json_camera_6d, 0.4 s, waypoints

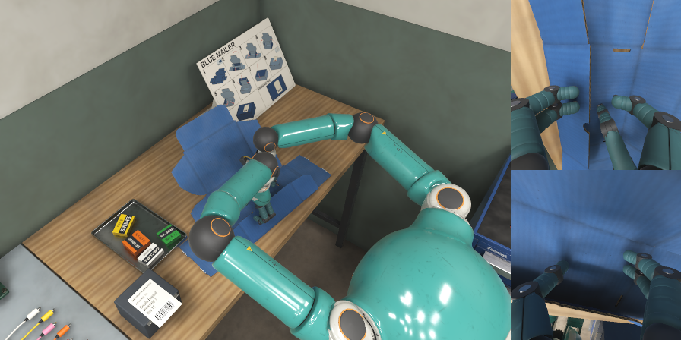R 28 75 1371, -1 69 73, 40 -66 63, 80, tips 0 -49 146, 12 47 147, -12 49 147. L -11 124 1290, -14 58 80, -69 -64 34, 41, tips 0 29 129, 12 -29 129, -12 -29 129. Base. Camera 1053, 0 -70 -72
{"right": {"position": [0.028, 0.075, 1.371], "rotation": [-0.915, -0.298, 0.272, 0.404, -0.663, 0.630], "gripper": 0.080, "thumb": [0.000, -0.049, 0.146], "index": [0.012, 0.047, 0.147], "middle": [-0.012, 0.049, 0.147]}, "left": {"position": [-0.011, 0.124, 1.290], "rotation": [-0.710, 0.503, -0.493, -0.689, -0.640, 0.339], "gripper": 0.041, "thumb": [0.000, 0.029, 0.129], "index": [0.012, -0.029, 0.129], "middle": [-0.012, -0.029, 0.129]}, "base": [0.000, 0.000, 0.000]}

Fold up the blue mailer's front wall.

{"right": {"position": [0.028, 0.082, 1.380], "rotation": [-0.917, -0.290, 0.274, 0.399, -0.659, 0.637], "gripper": 0.126, "thumb": [0.000, -0.076, 0.143], "index": [0.012, 0.071, 0.145], "middle": [-0.012, 0.070, 0.146]}, "left": {"position": [0.005, 0.131, 1.263], "rotation": [-0.708, 0.504, -0.496, -0.690, -0.644, 0.330], "gripper": 0.036, "thumb": [0.000, 0.030, 0.129], "index": [0.012, -0.024, 0.130], "middle": [-0.012, -0.024, 0.130]}, "base": [0.000, 0.000, 0.000]}
